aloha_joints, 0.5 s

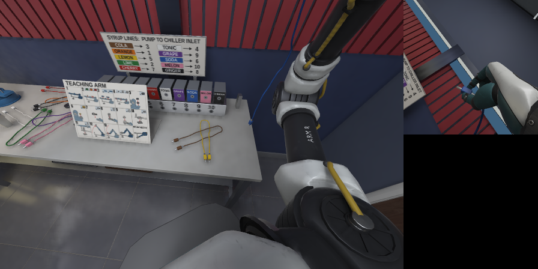R joints 81 43 129 42 -107 5, 408 -362 643, 80 -25 -54, 60 26 76, 2, tips 19 34 124, 16 57 126, 6 45 62, -10 43 55, -22 42 51. Torso joints 353. Base. Head -25 48. Camera 78 -37 600, 58 -28 -76, -42 -91 1
[1.409, 0.759, 2.246, 0.731, -1.866, 0.079, 0.02, 0.019, 0.034, 0.124, 0.016, 0.057, 0.126, 0.006, 0.045, 0.062, -0.010, 0.043, 0.055, -0.022, 0.042, 0.051, 0.353, 0.000, 0.000, 0.000, -0.436, 0.838]

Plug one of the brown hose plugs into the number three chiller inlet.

[1.418, 0.746, 2.247, 0.708, -1.872, 0.074, 0.00, 0.016, 0.050, 0.118, 0.019, 0.039, 0.119, 0.006, 0.046, 0.062, -0.010, 0.043, 0.055, -0.022, 0.042, 0.050, 0.353, 0.000, 0.000, 0.000, -0.436, 0.838]
